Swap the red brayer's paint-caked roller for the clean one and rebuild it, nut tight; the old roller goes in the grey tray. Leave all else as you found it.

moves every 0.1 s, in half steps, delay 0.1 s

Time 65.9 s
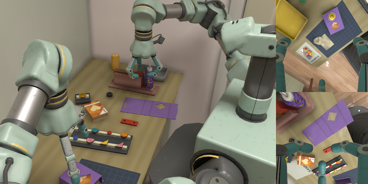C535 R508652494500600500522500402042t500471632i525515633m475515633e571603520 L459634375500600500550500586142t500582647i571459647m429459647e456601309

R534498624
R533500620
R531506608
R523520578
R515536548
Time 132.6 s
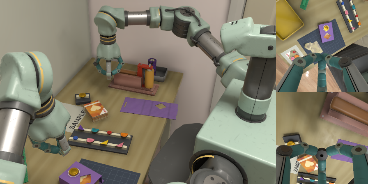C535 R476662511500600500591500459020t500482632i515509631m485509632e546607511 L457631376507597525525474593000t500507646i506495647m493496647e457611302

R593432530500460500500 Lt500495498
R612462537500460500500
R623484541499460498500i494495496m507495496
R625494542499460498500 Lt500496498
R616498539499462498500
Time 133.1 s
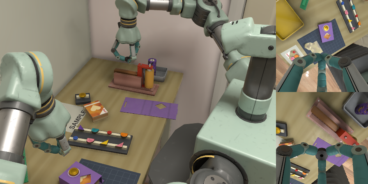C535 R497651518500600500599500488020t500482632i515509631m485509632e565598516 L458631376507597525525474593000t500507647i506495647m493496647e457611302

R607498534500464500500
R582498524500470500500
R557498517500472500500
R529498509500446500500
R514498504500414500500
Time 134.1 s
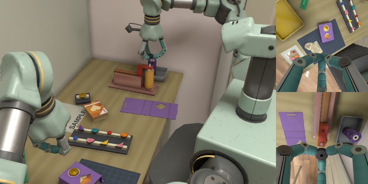C535 R516651525500600500558500582020t500481632i515509631m485509632e586599520 L458631377507597525525474593000t500507647i506495647m493496647e456611302

R502498499500378500500
R502496499500378500500e495486494
R502496499498378501500
R502496499498376501500
R502498499500384503500
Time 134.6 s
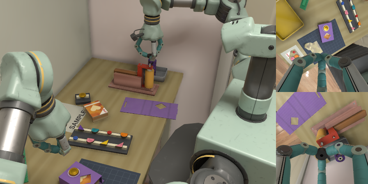C535 R516651525500600500471500596020t500481632i515509631m485509632e586596519 L458631377507597525525474593000t500507647i506495647m493496647e457610302

R503498497501418502500
R503498497500456500500
R502498499
hold
hold
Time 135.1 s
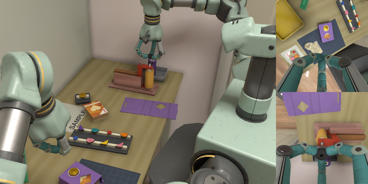C535 R516651525500600500431500572020t500481632i515509631m485509632e587595519 L458631377507597525525474593000t500507647i506495647m493496647e457611302

R502508499
R502520499
R502528499
R503530500m507494495
R503526500
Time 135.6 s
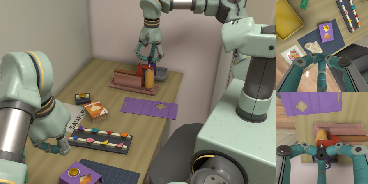C535 R516655525500600500431500572020t500481632i515509631m485509632e586597520 L458631376507597525525474593000t500507647i506495647m493496647e457610302

R502520499
R502516499
R502514499
hold
hold
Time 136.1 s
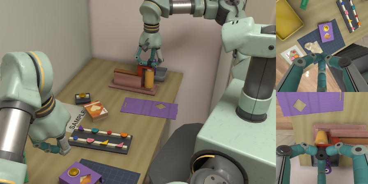C535 R516660525500600500431500572020t500481632i515508631m485508632e586600521 L458631377507597525525474593000t500507647i506495647m493496647e457610302

R502500499
Lt500497498
hold
R502500499501502502500t500506497i493494496m508495495
R503500497501516502500i492494495m508495494
R503498497501536502500t500507496
R503498497500572500500
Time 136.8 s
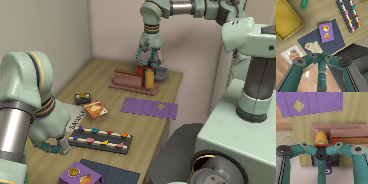C535 R516660525500600500435500576020t500481632i516508631m485508631e587600521 L458631376507597525525474593000t500507646i506495647m493496647e457610302

R503498497500604500500
R503498497500626500500
R502498499500634500500e494506502
R502498499500636500500 Lt500496498
R502498499500636500500
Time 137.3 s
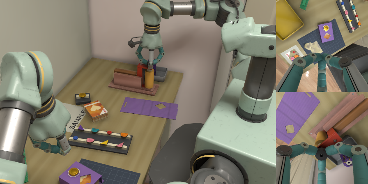C535 R516660525500600500510500600020t500481632i516508631m485508631e587602521 L458631377507597525525474593000t500507646i506495647m493496647e457610302

R502498499500636500500
R502498499500636500500
R500498500500636500500
R500498500500636500500
R500498500500636500500
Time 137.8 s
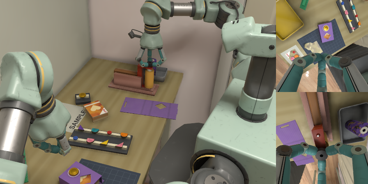C535 R516660525500600500590500544020t500481631i515508631m485508631e587604522 L458631376507597525525474593000t500507646i506495647m493496647e456610302

R500498500500638500500m508493495e493506501
R500498500500638500500
R500498500500638500500
R500498500500636500500
R500498500500636500500
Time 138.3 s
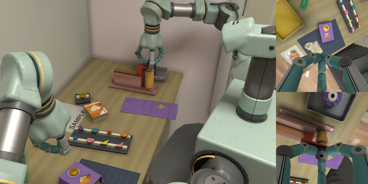C535 R516660525499600500584501447020t500482631i515508631m485508631e587606523 L458631376507597525525474593000t500507646i506495647m493496647e456611302

R500498500500636500500
R500498500500636500500
R503498500499636498500
R503498500499638498500
R503498500500638500500
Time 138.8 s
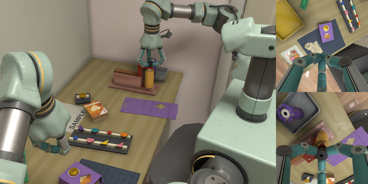C535 R516660525500600500500500400020t500481632i515508631m485508631e586609524 L457631376507597525525474593000t500507646i506495647m493496647e456611302

R503498500500638500500
R503498500500636500500e494510502
R503498500500636500500
R503498500500636500500
R504498499500636500500
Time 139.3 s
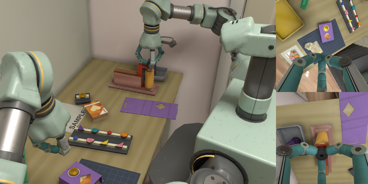C535 R516660525500600501414500448020t500481632i516508631m485508632e586612524 L457631376507597525525474593000t500507646i506495647m493496647e457610302

R503498497500636500500
R503498497500630500500
R502498499500592500500
R502498499500548500500
hold
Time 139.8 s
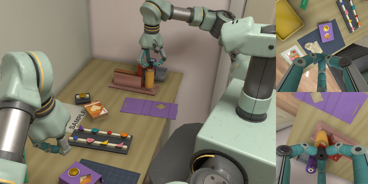C535 R516660525500600500406500533020t500481632i516508631m485508632e585615525 L457631377507597525525474593000t500507646i506495647m493496647e457610302

hold
hold
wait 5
R503498497500486500500t500503498i496497497m504496497
R503498497500464500500t500501500i499500500m501500500
R503498497500428500500t500499500i501501500m499501500
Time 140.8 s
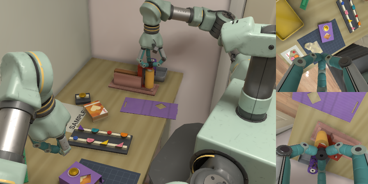C535 R516660525500600500406500534020t500481632i516508631m485508632e585615525 L458631376507597525525474593000t500507646i506495647m493496647e457610302

R502498499500396500500t500497500i502501500m498502500
R502498499498376501500t500496500i504501500m497502500 Lt500495498
R502498499498368501500t500496500
R502498499500364503500t500498500m498501500
R502498499501364502500i502501500m498501500
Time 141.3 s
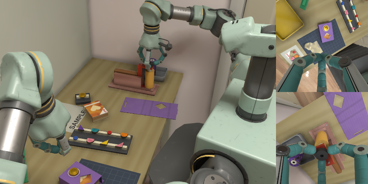C535 R516660525500600500407500463028t500477632i519510632m482510632e586613525 L458631377507597525525474593000t500507646i506495647m493496647e457610302

R502498499501364502500m498501500e496480495 Lt500496498
R502496499500364500500i501501501
R502496499500364500500t500499501m499501501
R502496499500364500500
R502496499501364502500i500501500
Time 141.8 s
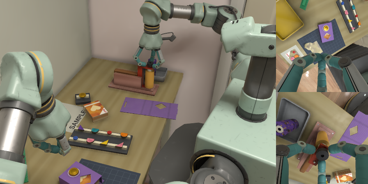C535 R516660525500600500482500402032t500476632i521512633m479511632e586609524 L458631377507597525525474593000t500507646i506495647m493496647e457610302

R502498499501364502500
R502498499501364502500
R502498499500364500500
R502498499500364500500
R502496499500364500500
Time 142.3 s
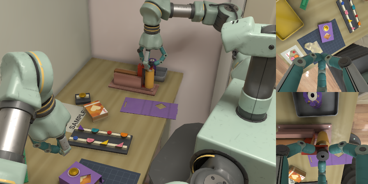C535 R516660525500600500574500433033t500475633i521512633m479512633e587607523 L458631377507597525525474593000t500507646i506495647m493496647e457610302

R503496497500364500500
R503496497501364502500
R502498499501364502500e498484494
R502498499500364500500
R502498499500364500500
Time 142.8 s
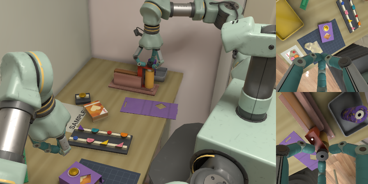C535 R516660525500600500596500528033t500475633i521512633m479512633e587604522 L458631377507597525525474593000t500507646i506495647m493496647e457610302

R502496499500364500500
R502496499500364500500
R502498499500364500500
R502498499500364500500
R502498499500364500500
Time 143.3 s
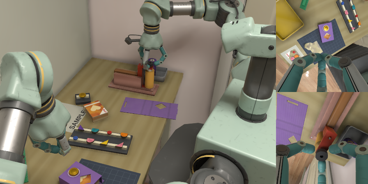C535 R516660525500600500527500596033t500475633i521512633m479512633e587602521 L458631377507597525525474593000t500507646i506495647m493496647e457611302

R502496499500364500500
R502496499500372500500
R502498499500410500500
hold
R502498499500484500500
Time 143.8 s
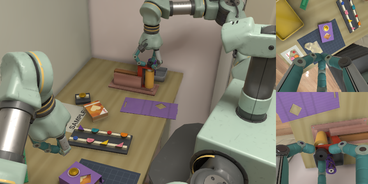C535 R516660525500600501438500579033t500475633i521512633m479512633e587600521 L458631377507597525525474593000t500507646i506495647m493496647e457611302

hold
hold
hold
R504496499498502501500t500505500i496498500m504498500 Lt500497498
R504496499498504501500t500506500i496497500m505497500
Ri496497500
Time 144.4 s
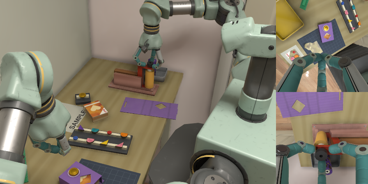C535 R516660525500600500433500574031t500476633i520512633m480512633e587600521 L458631377507597525525474593000t500507646i506495647m493496647e457611302

R502498499500506500500t500504500i496497500m505497500
R502498499500514500500t500498500i496498500m505497500
R502498499500532500500t500500499i498499499m502499499
R502498499500568500500t500504497i494497496m506497495
R502498499500602500500t500508495i491495493m509495493e494500500
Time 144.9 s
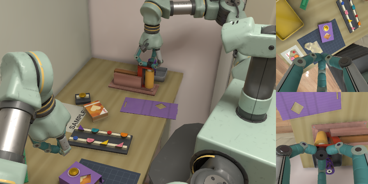C535 R516660525500600500440500580022t500479633i516509633m485509634e587600521 L458631376507597525525474593000t500507646i506495647m493496647e457611302

R502498499500624500500t500508495i490495493m509494493
R502496499500632500500
R503496497500634500500i491495494 Lt500496498
R502496499500636500500
R502496499500636500500m508493494
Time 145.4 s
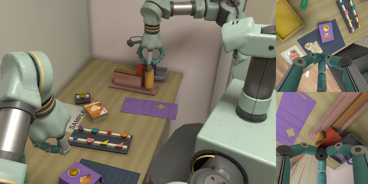C535 R516660525499600500521500598019t500481632i515509632m486509632e587601521 L458631377507597525525474593000t500507646i506495647m493496647e457611302

R502496499499636498500
R502496499499636498500
R502496499500636500500
R502496499500636500500
R502496499500636500500
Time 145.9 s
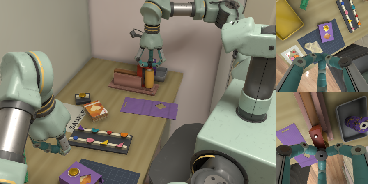C535 R516660525500600500594500534019t500481632i515509632m486508632e587604522 L458631377507597525525474593000t500507646i506495647m493496647e457611302

R500496497499636498500i492494494m508493494
R502496499499636498500
R502498499499636498500
R500498500502636499500e491508502
R502498499502636499500
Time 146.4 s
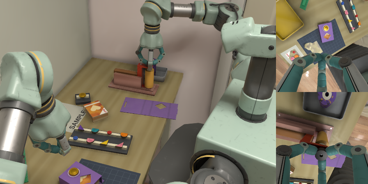C535 R516660525499600500578500438019t500481632i515508631m486508632e587607523 L458631377507597525525474593000t500507646i506495647m493496647e457611302

R502496499500636500500
R503496500500636500500
R503496500499636498500i493493495
R503496500499636498500
R503496500500636500500
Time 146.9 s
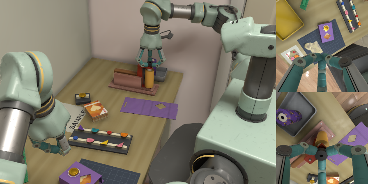C535 R516660525500600500489500401019t500481632i515508631m486508632e586609524 L457631377507597525525474593000t500507646i506495647m493496647e457610302

R504496499500636500500e496506501
R504496499500634500500i492494494m507492494
R504496499500634500500
R502496499500636500500
R502494499500636500500
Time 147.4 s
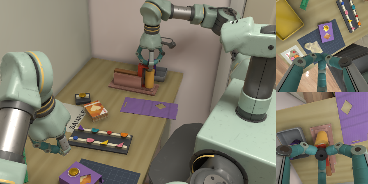C535 R516660525500600500410500456019t500481632i515508632m486508632e586612524 L457631377507597525525474593000t500507646i506495647m493496647e457610302

R502494499500628500500
R503494497500590500500
R503496497500548500500
hold
hold
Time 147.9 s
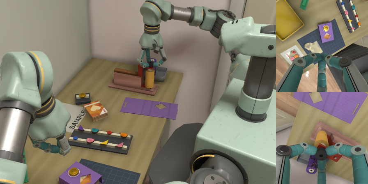C535 R516660525500600500406500533019t500481632i515508632m486508632e586615525 L458631377507597525525474593000t500507646i506495647m493496647e457610302

hold
hold
hold
R502494499
R502492499
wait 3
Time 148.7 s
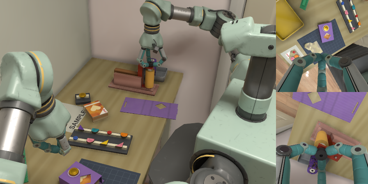C535 R516660525500600500406500535019t500481632i515508632m486508632e586615525 L458631377507597525525474593000t500507646i506495647m493496647e457610302

R503494497500486500500t500506497i495495496m505494496
R503494497500464500500t500502499i498498499m502498499
R503496497500428500500t500499500i501500500m500501500
R502496496500396500500t500498500i502501500m499501500
R500496497501376502500t500497499i503501499m498502499 Lt500495498
R502496499501368502500t500496499i504501499m497502499
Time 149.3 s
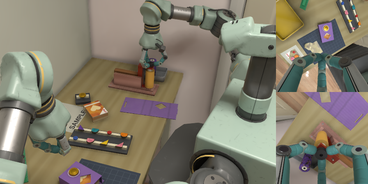C535 R516660525500600500400500500023t500479632i516509632m484509633e586614525 L458631377507597525525474593000t500507646i506495647m493496647e457610302

R502498499500364500500t500498499m497502499
R503498500500364500500t500499500i502502500m496502500
R502498499500364500500t500500501i502502501 Lt500496498
R502498499500364500500
R502498499500364500500
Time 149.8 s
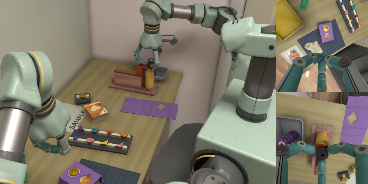C535 R516660525500600500446500416031t500476632i520511632m480511632e586611524 L458631377507597525525474593000t500507646i506495647m493496647e457610302

R502496499501364502500
R502496499500364503500
R503498497500364500500e496484495
R503498497500364500500
R502498499500364500500
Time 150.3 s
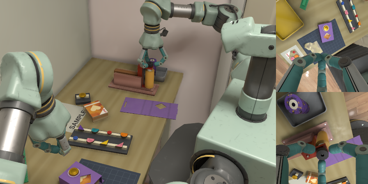C535 R516660525500600500543500410033t500476632i521512632m479512632e587608523 L458631377507597525525474593000t500507646i506495647m493496647e457610302

R502496499501364502500
R502496499501364502500
R502498499501364502500
R502498499500364500500
R502498499500364500500
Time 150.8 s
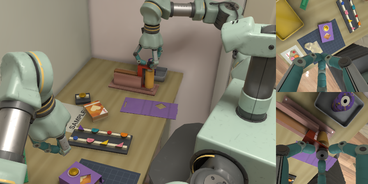C535 R516660525500600500599500489033t500476632i521512632m479512632e587605523 L458631377507597525525474593000t500507646i506495647m493496647e456610302

R502496499500366500500e495484494
R502496499500366500500
R502496499498364501500
R502498499498364501500
R502498499500364503500
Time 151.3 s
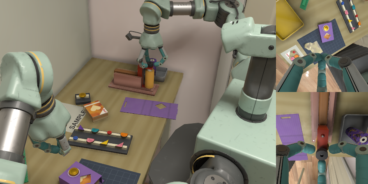C535 R516660525500600500562500578033t500476632i521512632m479512632e587602522 L458631376507597525525474593000t500507646i506495647m493496647e457611302

R502498499501364502500
R503498497501364502500
R503496497500364500500
R502496499500372500500
R502496499500410500500
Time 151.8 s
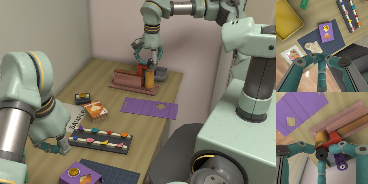C535 R516660525500600500467500594033t500476632i521512632m479512632e587601521 L458631377507597525525474593000t500507646i506495647m493496647e457611302

R502498499500452500500
hold
hold
hold
R502498499501502502500t500505500i497498500m503499500
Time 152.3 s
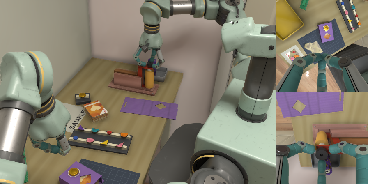C535 R516660525500600500432500573033t500476632i521512632m479512632e587600521 L458631377507597525525474593000t500507646i506495647m493496647e457611302

R502500499501504502500t500506500i496498500m504498500
Ri496498500 Lt500497498
R503500500500504500500t500503500i496498500m504498500
R503498500500514500500t500498500i496498500m504498500
R503498500500532500500i498499500m499500500
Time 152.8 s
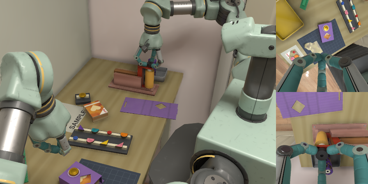C535 R516660525499600500434499575023t500481633i517510633m483510632e587600521 L458631376507597525525474593000t500507646i506495647m493496647e457611302

R502498499500568500500t500502499i497498498m503498498e494498500
R502498499500602500500t500506497i493496495m507496495
R502498499500624500500t500509495i490495492m510494493
R502498499500634500500i490495494
R502496499500636500500t500507496i491495494
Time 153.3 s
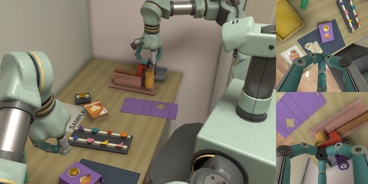C535 R516660525500600500490500600020t500481632i515508631m485509631e587601521 L458631377507597525525474593000t500507646i506495647m493496647e457610302

R502496499500636500500m508494495
R502496499500636500500i492495495
R502496499500636500500
R502496499500636500500 Lt500496498
R502496499500636500500
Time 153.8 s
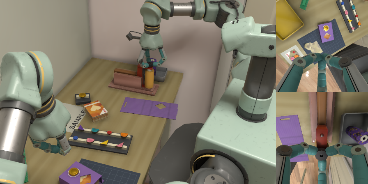C535 R516660525500600500579500561020t500481632i514509631m485510631e587603522 L458631377507597525525474593000t500507646i506495647m493496647e457610302

R502496499500636500500e493504501
R502496499500636500500
R502496499500636500500
R502496499500636500500
R502498499500636500500
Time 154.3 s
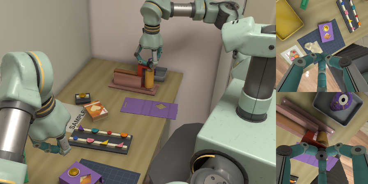C535 R516660525500600500594500465020t500481632i514509631m485510631e587605523 L458631376507597525525474593000t500507646i506495647m493496647e457610302

R502498499500636500500
R502496499500636500500
R502496499499636498500
R502496499500636500500
R502496499500636500500
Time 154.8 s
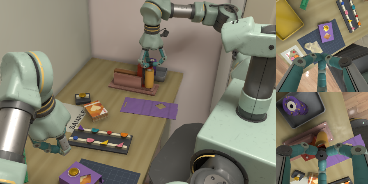C535 R516660525500600500520500402020t500481632i515509631m485509631e587608523 L458631377507597525525474593000t500507646i506495647m493496647e457610302

R502496499500636500500
R502496499500636500500
R503496500500636500500e493506501
R502496499500636500500
R504496499500636500500
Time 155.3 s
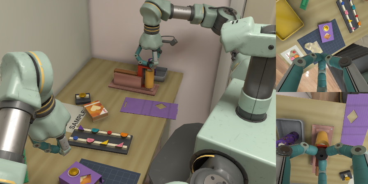C535 R516660525500600501427500431020t500481632i515509631m485510631e586611524 L457631377507597525525474593000t500507646i506495647m493496647e457610302

R503496497500638500500
R503496497498638501500
R502496499498628501500
R502496499500590500500
R502496499500548500500
